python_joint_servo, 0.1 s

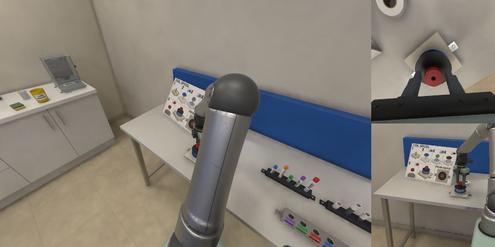R joints 81 23 29 113 -15 48 -101, 287 -385 91, 0 0 -100, -83 55 0, 47. Torso joints 493. Base. Camera -11 84 667, 51 -60 -61, -76 -65 0
arm.servo_j([1.419, 0.403, 0.502, 1.968, -0.255, 0.833, -1.761])
arm.gripper.move(0.047)
torso.move(0.493)
base.move(0.000, 0.000, 0.000)

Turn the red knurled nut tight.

arm.servo_j([1.520, 0.429, 0.630, 1.967, -0.330, 0.849, -2.161])
